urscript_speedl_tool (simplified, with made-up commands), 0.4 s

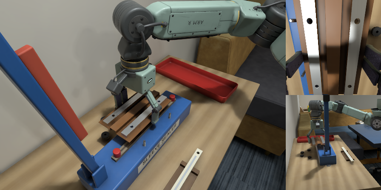R -21 368 380, 0 100 0, -79 0 62, 107. Base. Camera 461, -1 63 77, 100 2 0

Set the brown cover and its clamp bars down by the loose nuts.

speedl(in_tool([-0.002, 0.179, 0.015, 0.00, 0.00, 0.00]), a=5)
rq_move(39)
set_base([0.000, 0.000, 0.000])
